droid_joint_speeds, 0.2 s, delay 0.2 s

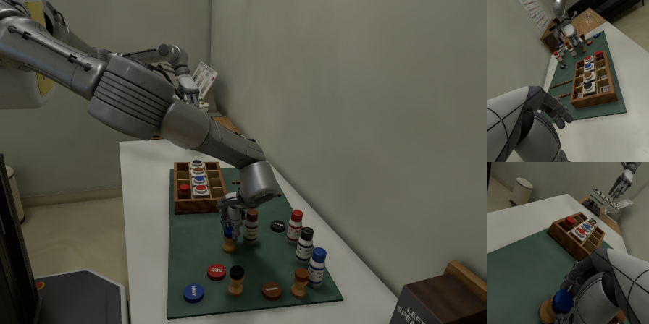R joints 57 66 -86 85 130 -47 -87, 567 -355 75, 0 0 -100, -2 100 0, 32, tips 15 26 134, 26 74 135, 7 74 135, -11 43 71. L joints 24 56 -20 110 84 -75 -34, 573 309 211, 0 0 -100, -34 94 0, 60, tips 12 -13 134, 26 -89 136, 7 -89 135, -11 -44 71. Torso joints 820. Base. Camera 310 -1050 636, 33 84 -43, 94 -34 7

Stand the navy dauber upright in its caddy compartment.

[0.00, -0.01, 0.00, -0.01, 0.00, -0.01, -0.01, 0.77, -0.003, -0.010, 0.000, -0.004, 0.012, 0.001, 0.000, -0.016, 0.000, 0.000, 0.000, 0.000, 0.00, 0.00, 0.00, 0.00, 0.00, 0.00, 0.00, 0.42, 0.000, 0.000, 0.000, 0.000, 0.000, 0.000, 0.000, 0.000, 0.000, 0.000, 0.000, 0.000, 0.000, 0.000, 0.000, 0.00]
